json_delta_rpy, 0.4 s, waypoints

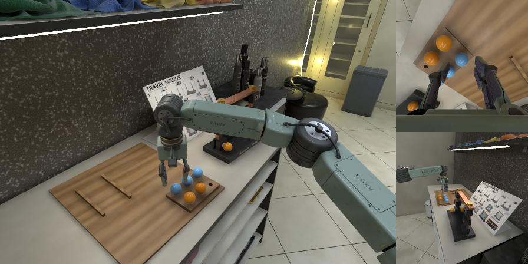R 861 -74 98, 4 -8 -100, 76 65 -2, 54. Base. Camera 445 393 625, 50 -71 -50, -81 -58 1

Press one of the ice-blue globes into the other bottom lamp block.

{"arm": {"position": {"x": 0.7, "y": -2.9, "z": -20.7}, "rotation": {"roll": 0.4, "pitch": -0.3, "yaw": -0.7}}, "base": {"forward": -0.2, "left": 0.5, "turn_left": 0.0}}
